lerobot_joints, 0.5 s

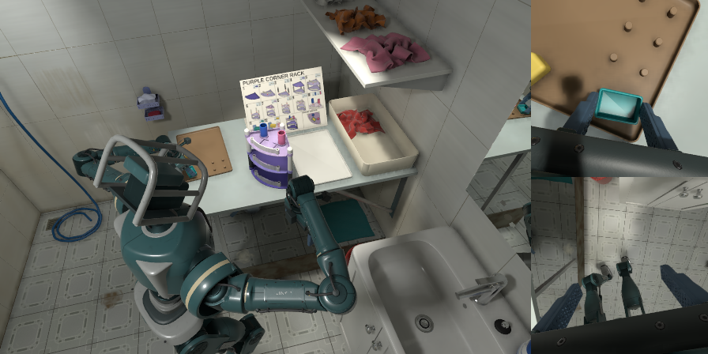R joints 107 52 -84 116 -72 102 -103, 381 -202 227, 0 0 -100, -18 -98 0, 110. L joints 96 108 -110 119 -98 58 0, 334 474 34, 34 -7 -94, -20 -98 0, 59. Torso joints 391. Base. Camera -70 -630 1165, 41 54 -74, 75 -66 -6
{"right_j1.pos": 106.6, "right_j2.pos": 52.2, "right_j3.pos": -84.4, "right_j4.pos": 116.3, "right_j5.pos": -72.3, "right_j6.pos": 102.1, "right_j7.pos": -103.5, "right_grip.pos": 100, "left_j1.pos": 95.8, "left_j2.pos": 108.3, "left_j3.pos": -109.6, "left_j4.pos": 118.8, "left_j5.pos": -98.4, "left_j6.pos": 58.3, "left_j7.pos": -0.1, "left_grip.pos": 53, "t1.pos": 391.1, "forward.pos": 0.0, "left.pos": 0.0, "turn_left.pos": 0.0}

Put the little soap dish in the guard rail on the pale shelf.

{"right_j1.pos": 106.6, "right_j2.pos": 52.2, "right_j3.pos": -84.4, "right_j4.pos": 116.3, "right_j5.pos": -72.3, "right_j6.pos": 102.1, "right_j7.pos": -103.5, "right_grip.pos": 100, "left_j1.pos": 98.9, "left_j2.pos": 97.9, "left_j3.pos": -96.9, "left_j4.pos": 122.2, "left_j5.pos": -95.8, "left_j6.pos": 73.2, "left_j7.pos": 18.0, "left_grip.pos": 44, "t1.pos": 391.1, "forward.pos": -0.1, "left.pos": -0.1, "turn_left.pos": 0.0}
